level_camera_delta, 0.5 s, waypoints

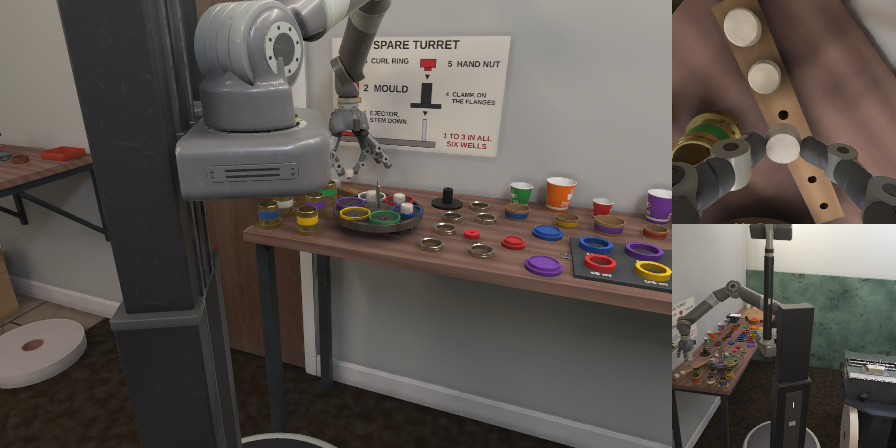R 32 374 1322, 1 100 0, 93 -1 38, 24, tips 0 -26 176, 30 114 165, 0 22 178, -30 113 166. Base. Camera 458, -1 39 92, 100 1 0

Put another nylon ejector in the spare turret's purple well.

R501473378500478500485t500515495i500485509m500478492r500485509 B500500500
